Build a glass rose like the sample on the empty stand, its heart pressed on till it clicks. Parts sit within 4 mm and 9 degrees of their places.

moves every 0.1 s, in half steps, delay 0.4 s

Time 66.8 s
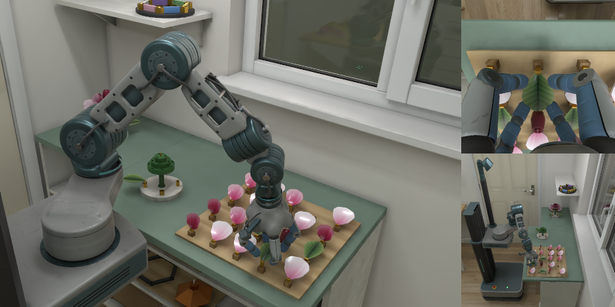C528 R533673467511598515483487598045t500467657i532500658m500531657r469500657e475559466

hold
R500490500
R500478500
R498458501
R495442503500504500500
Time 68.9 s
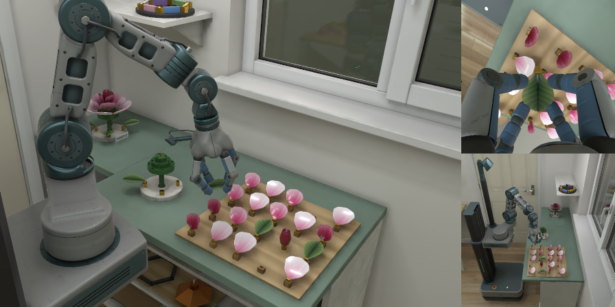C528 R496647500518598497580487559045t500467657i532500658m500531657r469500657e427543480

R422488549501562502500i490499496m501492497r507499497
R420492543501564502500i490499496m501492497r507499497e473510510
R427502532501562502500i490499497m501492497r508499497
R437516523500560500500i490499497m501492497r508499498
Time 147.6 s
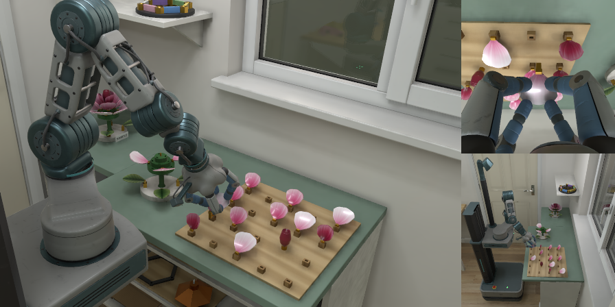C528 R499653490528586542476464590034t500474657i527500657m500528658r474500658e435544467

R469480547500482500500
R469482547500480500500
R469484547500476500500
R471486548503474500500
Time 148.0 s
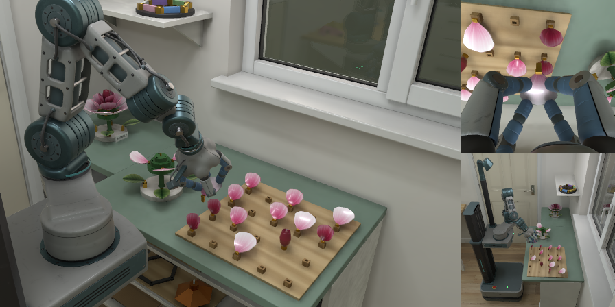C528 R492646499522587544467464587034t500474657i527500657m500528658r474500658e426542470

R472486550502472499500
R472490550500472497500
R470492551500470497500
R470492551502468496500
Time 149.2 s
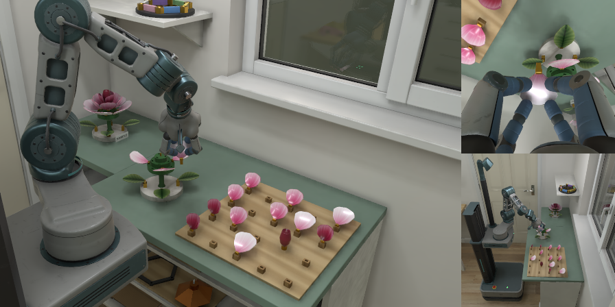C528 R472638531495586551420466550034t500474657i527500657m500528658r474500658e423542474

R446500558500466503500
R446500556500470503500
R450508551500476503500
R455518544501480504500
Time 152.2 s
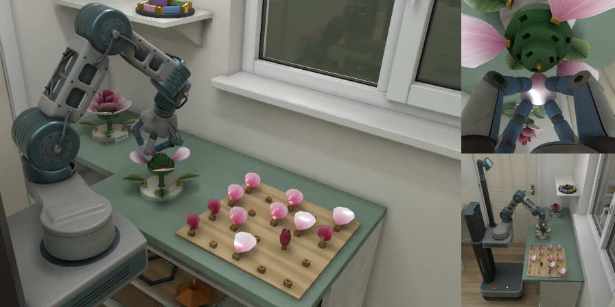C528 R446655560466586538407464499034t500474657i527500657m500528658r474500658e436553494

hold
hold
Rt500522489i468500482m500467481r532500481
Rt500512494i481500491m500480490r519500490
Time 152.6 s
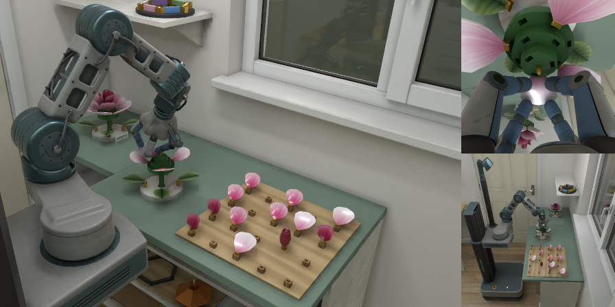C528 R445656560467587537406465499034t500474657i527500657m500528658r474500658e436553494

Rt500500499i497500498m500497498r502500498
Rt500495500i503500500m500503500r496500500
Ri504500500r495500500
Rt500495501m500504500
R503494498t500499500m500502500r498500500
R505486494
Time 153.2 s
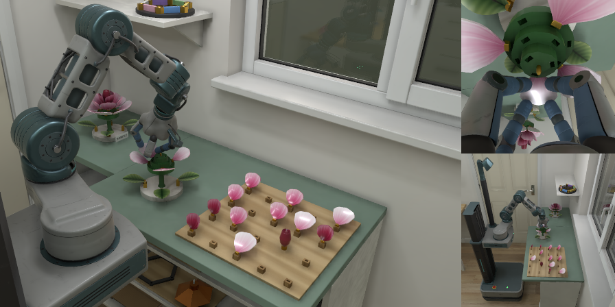C528 R445656560467587537406465499035t500473657i527500657m500527657r473500657e436553494

R509470489
R514450485
R521442478
R525448470498502501500
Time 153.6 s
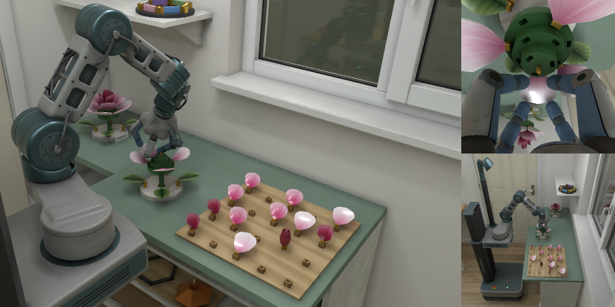C528 R446655560467587537406465499043t500469657i531500657m500531657r469500657e436553494

R537464452498508501500t500502499i497500499m500497499r503500499
R554482427500518500500t500505498i492500497m500492497r508500497
R568494407500528500500t500501500i497500499m500497499r503500499
R574500398497538500500t500504499i493500498m500493498r507500498
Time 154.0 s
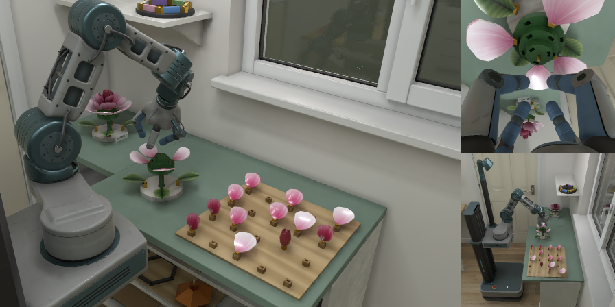C528 R450644555468587537406465500042t500469657i531500657m500531657r469500657e434548488

R576504396497548500500t500497502i504500502m500503502r496500502
R576508396497556500500t500498501i504500502m500504502r496500502
R576514396497560500500
R576520396496562501500
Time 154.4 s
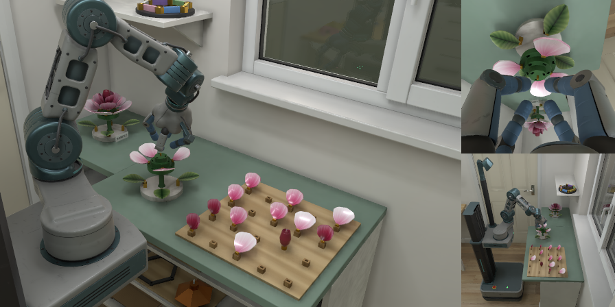C528 R463642537476587543408466519034t500473656i526500656m500525656r474500655e432545479

R574524398496564501500e504502478
R574526398497564500500
R573528399497560500500
R575532399496556501500
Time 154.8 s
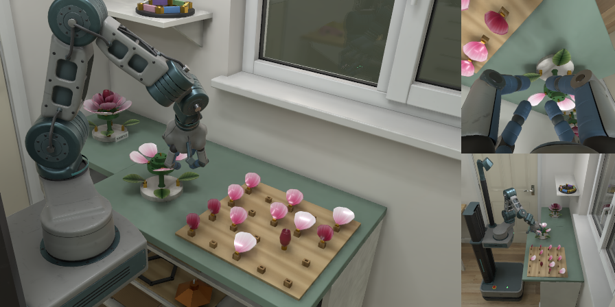C528 R480644515496588548424466556039t500471657i529500657m500529657r471500657e430543473

R577532401496550501500
R577530401497542500500e564506483
R569534411497530500500e575508481
R558544429499520498500e579514473
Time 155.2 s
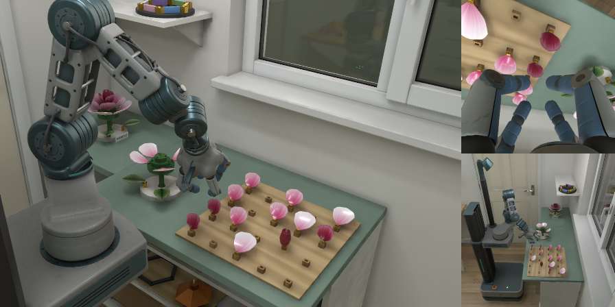C528 R496650493516589544456467584040t500471657i529500657m500529657r471500657e436544468

R539544455499512498500e567516474
R519536479
R507524495
hold
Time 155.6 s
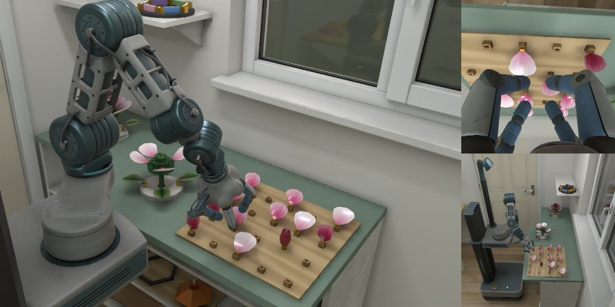C528 R511658474526589538477468592040t500471657i529500657m500529658r471500657e451546463

R500502500
hold
hold
hold
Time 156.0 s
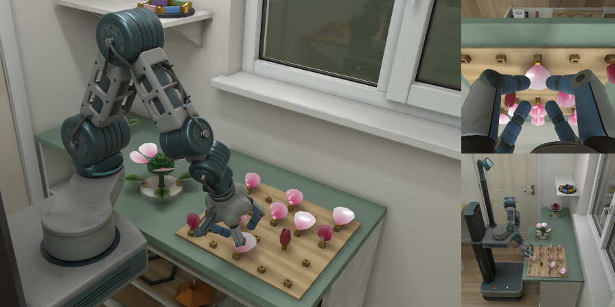C528 R513664471527589537479468592040t500471657i529500657m500529658r471500657e457548460

R502508503
R506516508
R509530513501500502500
R512540516
R512538516
R509528513
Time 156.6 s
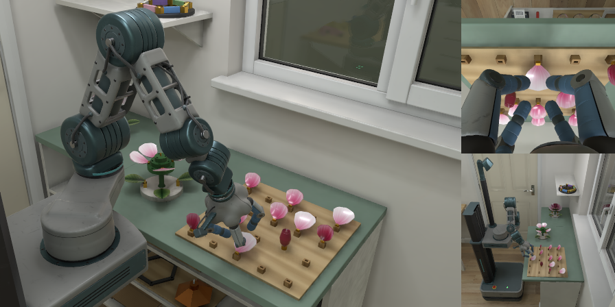C528 R514665472527589537479468592040t500471657i529500657m500529658r471500657e459549460

R505518507
R503512505
R502508503
R502506503
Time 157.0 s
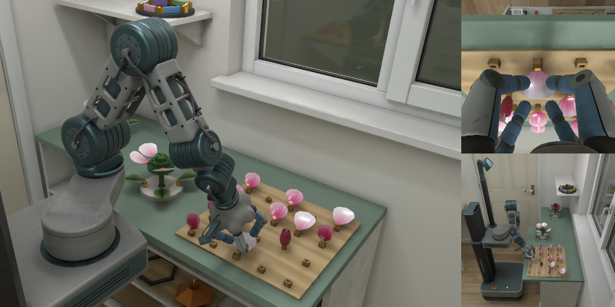C528 R516672475526589537480467592040t500471657i529500657m500529658r471500657e466553459

R501504502
hold
Rt500505500i495500500m500495500r504500500
hold
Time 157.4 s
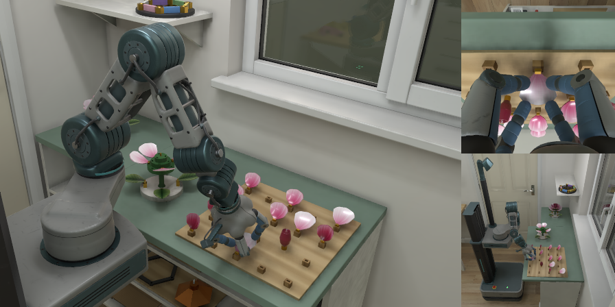C528 R517675476526589537480467592040t500471657i529500657m500529657r471500657e468554458

Ri495500500m500495500r505500500
Rt500499500i498500500m500499500r500500501
Rt500509496i487500494m500486494r513500494
Rt500517491i474500486m500473486r526500486
Rt500524487i464500478m500464478r536500478
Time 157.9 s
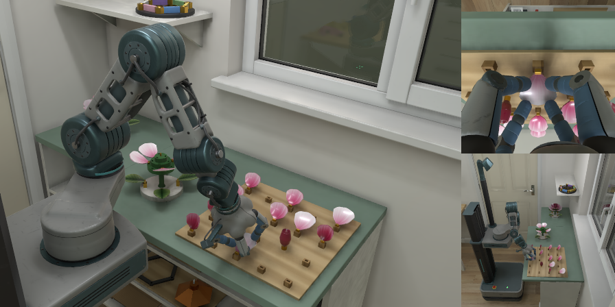C528 R517675476526589537479467592035t500474658i526500658m500527658r473500658e468554458

hold
R501502502500500500500
R500500500502500499500
R499496498505500497500
R498494497507500495500
R498492497507500495500
R499492498
R499492498502500499500
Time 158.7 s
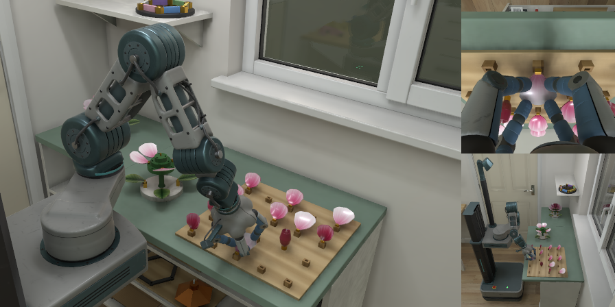C528 R517675476527588538479467592034t500474657i526500658m500527658r473500658e467555457

R499486498
R500480500
R500480500
R500486500
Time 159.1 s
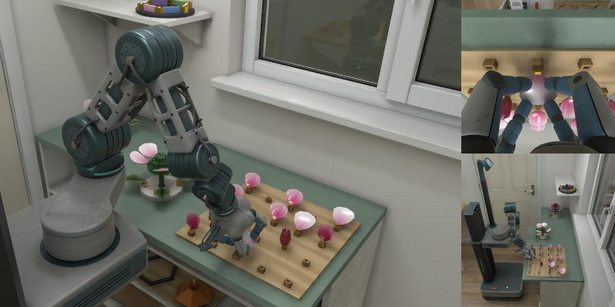C528 R516673476529586541478464591034t500474657i526500658m500527658r473500658e466554456

R500492500
hold
hold
hold
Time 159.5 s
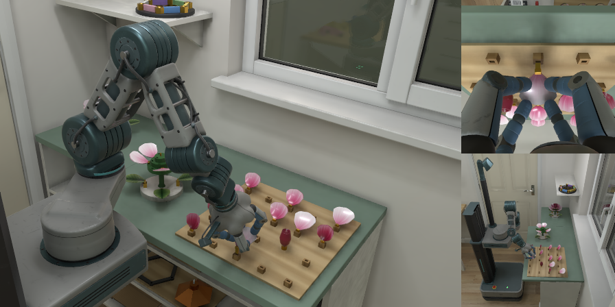C528 R516669475530586542478464591034t500474657i526500658m500527658r473500658e464552457

R500492500
R500480500
R498462501
R497448502500498500500
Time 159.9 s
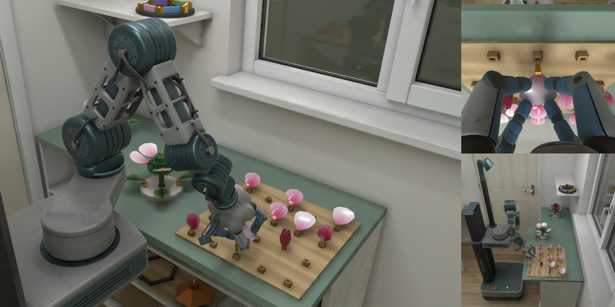C528 R516669475530586542478464591034t500474657i526500658m500527658r473500658e463552457

R494442509500494500500
R489442515498492501500
R483448524498490501500
R478456531498488501500
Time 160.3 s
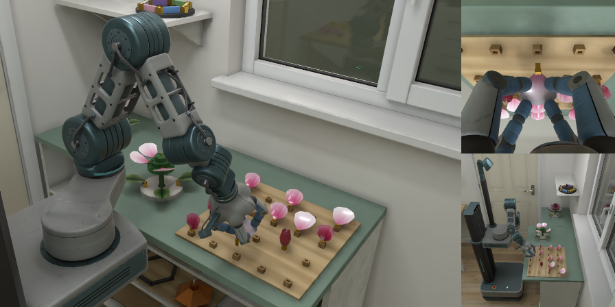C528 R516663476530586542478464591034t500474657i526500658m500527658r473500658e460550459

R472464537496484501500
R470468544496484501500
R465474547497484502500
R463476548497484502500
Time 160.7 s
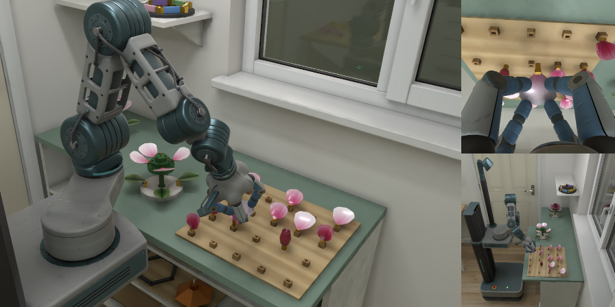C528 R512650480526587542472465589034t500474657i526500658m500527658r473500658e449544467

R464478550498482501500
R464478550498482501500
R466480549497484502500
R464480550498486504500
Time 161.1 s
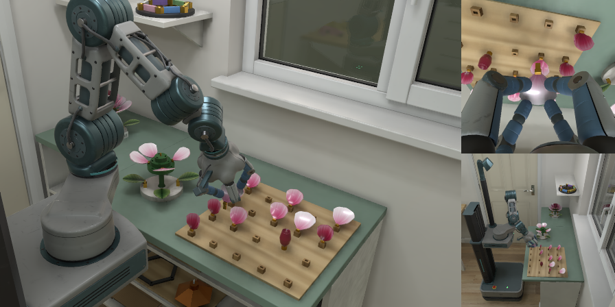C528 R505644490520588542461468586034t500474657i526500658m500527658r473500658e439542472

R464482550500486503500
R466486549500486503500
R464488550500488503500
R464490553500490503500
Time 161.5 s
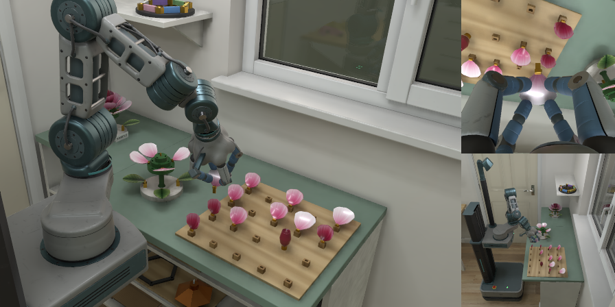C528 R497640501514590542452469582034t500474657i526500658m500527658r473500658e431541475

R464492553501492502500
R465492554503492500500
R464496556503494500500
R464498556503496500500
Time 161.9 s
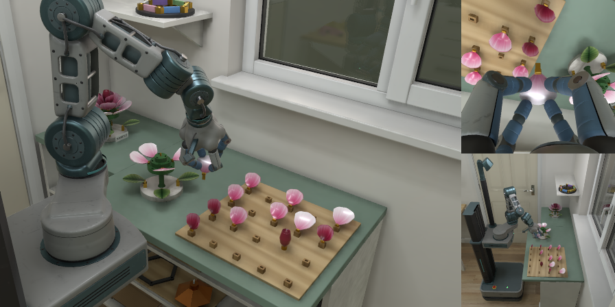C528 R490637512509590543445469578034t500474657i526500658m500527658r473500658e426541475

R463500558504496502500
R463500558
R463502561503498500500
R461504562504498499500
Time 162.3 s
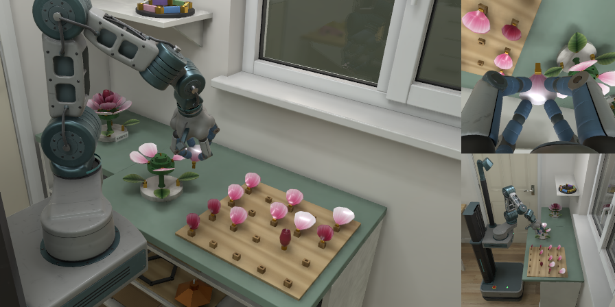C528 R482636524506590544442467575034t500474657i526500658m500527658r473500658e422541475

R461504562504500499500
R461504562504500499500
R461504562503500498500
R463502561505500497500
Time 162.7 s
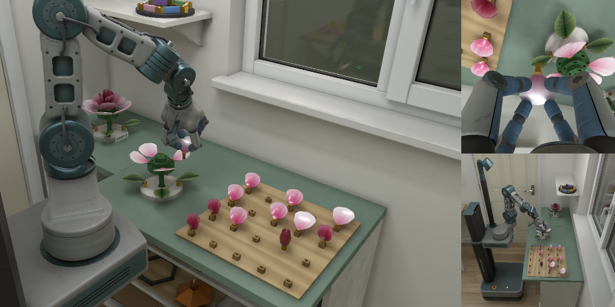C528 R474637537505589546441465573034t500474657i526500658m500527658r473500658e420541476

R463500558
R465502554503502498500
R471510548503502498500
R475518540
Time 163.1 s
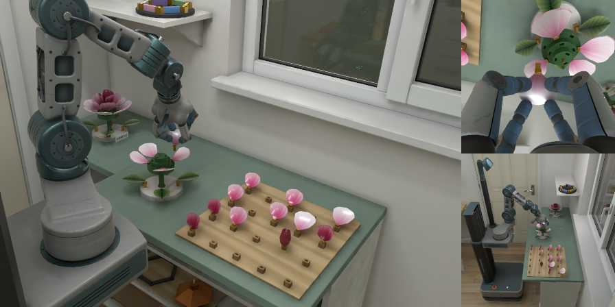C528 R466638551506587548441464572034t500474657i526500658m500527658r473500658e420541478

R481530528
R485538520502500499500
R493540510
R498538501
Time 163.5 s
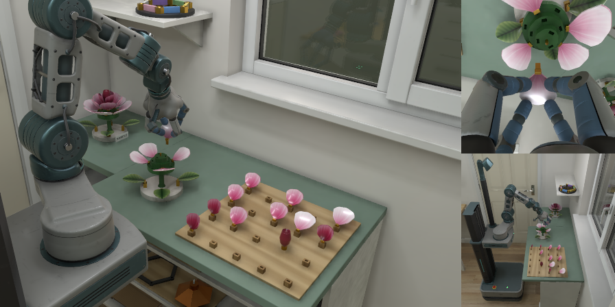C528 R459640561508587550441464572034t500474657i526500658m500527658r473500658e420542482

R502530499
R500522500
Re498508504
hold
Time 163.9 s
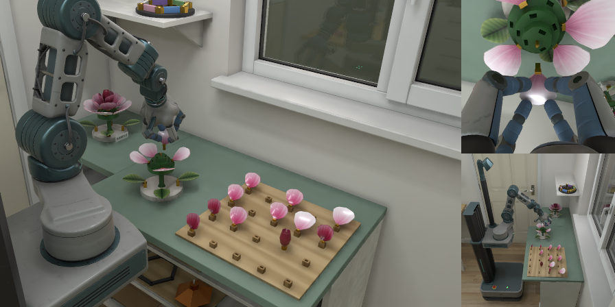C528 R458648564508586550441464572034t500474657i526500658m500527658r473500658e423544487

hold
R502500499
hold
hold
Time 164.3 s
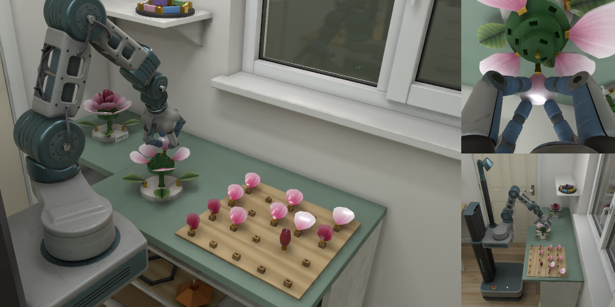C528 R457651564508586550441464572034t500474657i526500658m500527658r473500658e423546488

R499506496500502500500
R499510496
R499510496
R500508497
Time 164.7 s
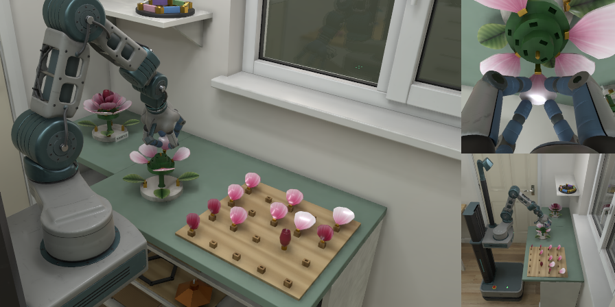C528 R458651564508586550441464572034t500474657i526500658m500527658r473500658e423546488

R502506499
R500506500
hold
hold
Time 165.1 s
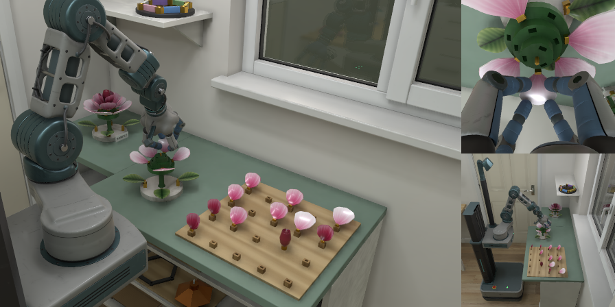C528 R457653563508586550441464572034t500474657i526500658m500527658r473500658e424546489

hold
R500506500
R500510500
R500512500
R500510500498500501500
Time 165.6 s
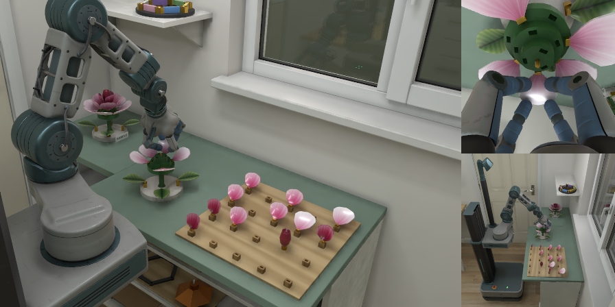C528 R458654563509586550441464572034t500474657i526500658m500527658r473500658e424546489

R500506500
R500504500498500501500
hold
hold
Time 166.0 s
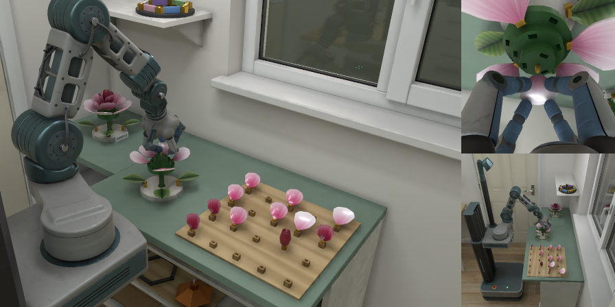C528 R458656563508586550441464572034t500474657i526500658m500527658r473500658e425547490

hold
Rt500522489i468500481m500467481r532500481
Rt500512494i481500490m500480490r519500490
Rt500500499i498500498m500497498r503500498
Rt500496501i504500500m500503500r497500500
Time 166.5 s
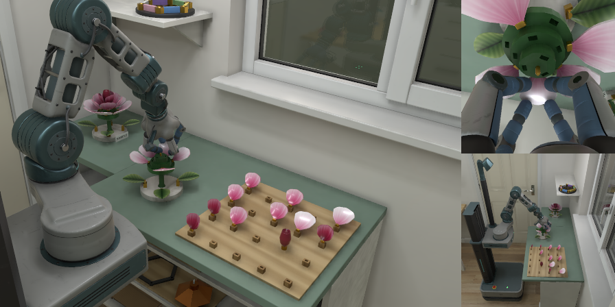C528 R458656564508587549441464573034t500474657i526500658m500527658r473500657e425547491

Rt500495501i505500500m500504500r496500500
R500500500m500505500
Rm500502500r498500500
Rt500500499i501500500
R500494497
R499486491
R498468484t500500501
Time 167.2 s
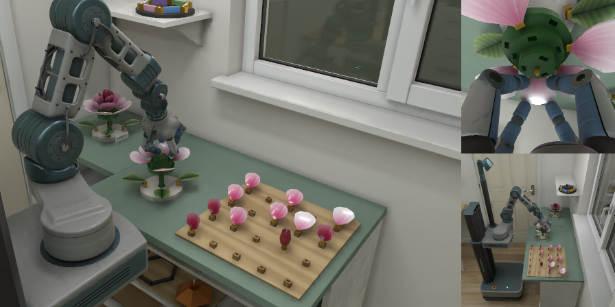C528 R457656564508587549442464573043t500469658i530500657m500531658r469500657e425547491

R496448478t500500501
R505442477
R521448478
R552464473498502501500t500501500i499500500m500499500r501500500
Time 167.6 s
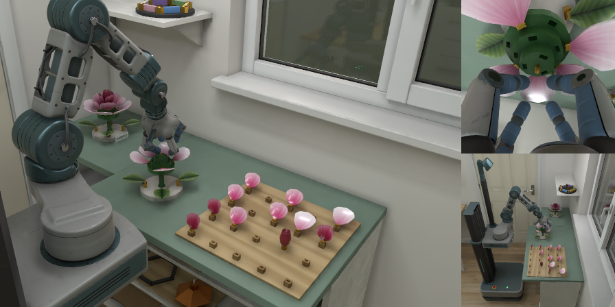C528 R457653562508587549441464573043t500469657i531500657m500531658r469500657e423546488

R584482462498504501500
R606496456500506500500
R617502451500508500500m500499500
R619506449498510501500
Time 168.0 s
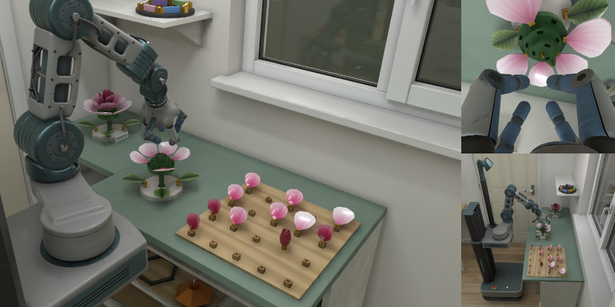C528 R462642556508587549442464573042t500470658i531500657m500531658r469500657e420543481

R620508448497514500500
R620512448497516500500
R619516449498516501500
R619518449500516500500
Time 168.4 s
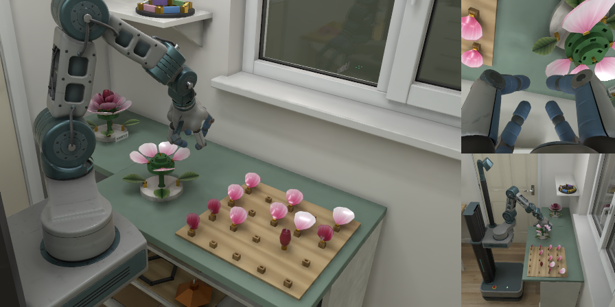C528 R486642546511587548446465577041t500470658i530500657m500530658r470500657e432543482

R619518449499518498500e578524499
R619518449497518500500e576528497
R617518451497518500500
R619520449499518498500
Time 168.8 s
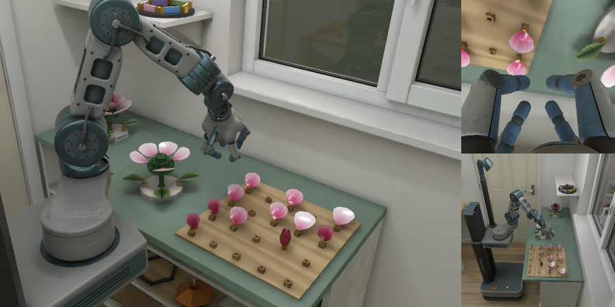C528 R511645535516588545456465583040t500470658i530500657m500529658r470500657e449545483

R619520449499516498500
R619518449499516498500
R619518449499514498500
R619520449500512500500
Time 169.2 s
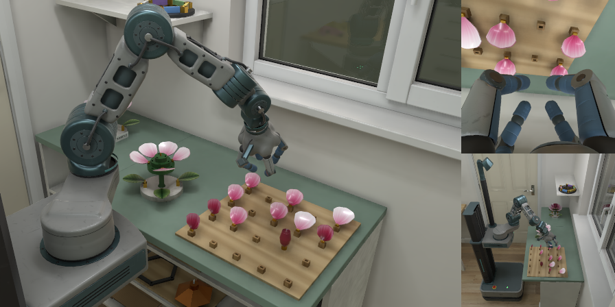C528 R537650524521589541467467588040t500470658i530500657m500529658r470500657e467551481

R619520449500510500500
R608526455
R588534464500504497500
R559538480500504497500
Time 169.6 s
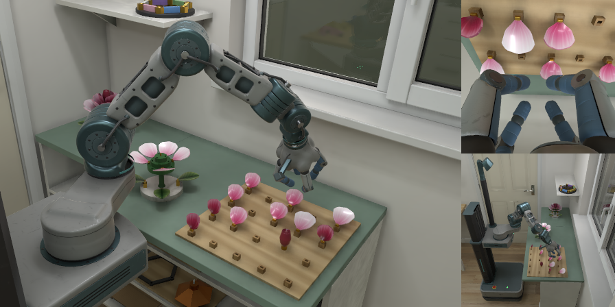C528 R562654513525589538476468591040t500470658i530500657m500529658r470500657e486559477

R531534492
R511522502
R502510503
R498502501
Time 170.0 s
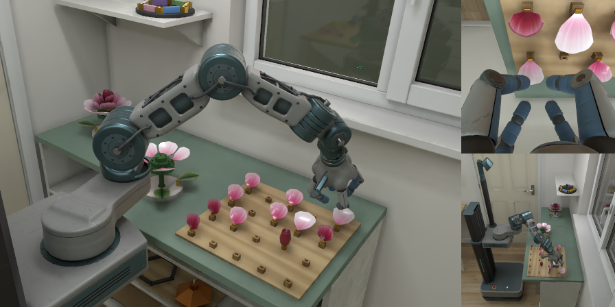C528 R581661505526589537479468592040t500470658i530500657m500529658r470500657e503569472

hold
hold
hold
R502508503
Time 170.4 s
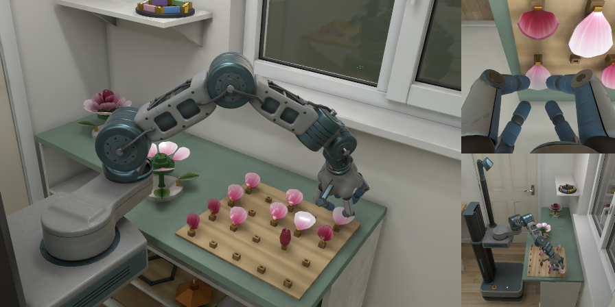C528 R583664505527589537479468592040t500470658i530500657m500529658r470500657e505571472

R505518507
R509532513
R512540516
R512538516
R509528513500500500500
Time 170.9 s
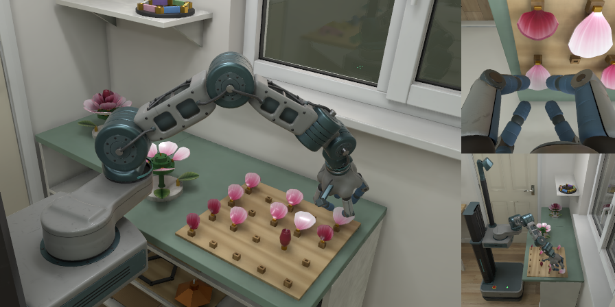C528 R583665505527589537479468592040t500470658i530500657m500529658r470500657e505572473

R506518508
R502510503
R501508502
R502508503
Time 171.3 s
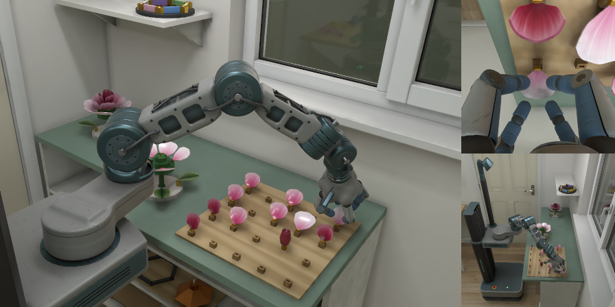C528 R585672508526589537479468592040t500470658i530500657m500529658r470500657e509577474

hold
hold
Rt500506500i495500500m500495500r504500500
hold
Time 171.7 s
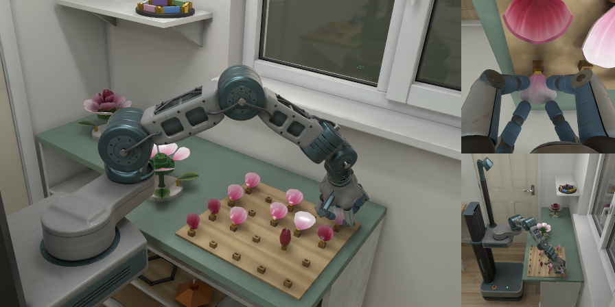C528 R586675509526589537479468592040t500470658i530500657m500529658r470500657e510578475

Rt500506500i495500500m500495500r504500500
Rt500501499i495500500m500499499r499500500
Rt500506497i493500497m500491496r507500497
Rt500515493i480500490m500478490r521500491
